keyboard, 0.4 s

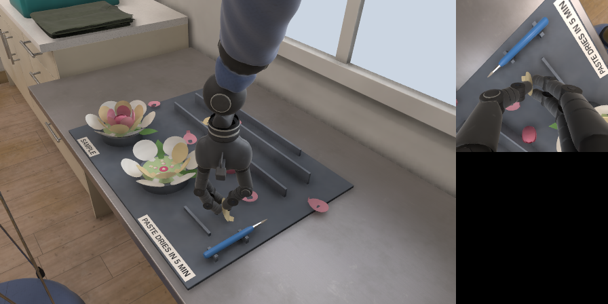R 5 571 590, 1 100 1, -99 1 12, 0, tips 0 -11 177, 15 9 178, -15 9 178. Base. Camera 634, 2 60 80, 100 -3 0

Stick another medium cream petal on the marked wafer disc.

> r12 s1 thumb 0 3 0 index 0 -2 -1 middle 0 -2 0
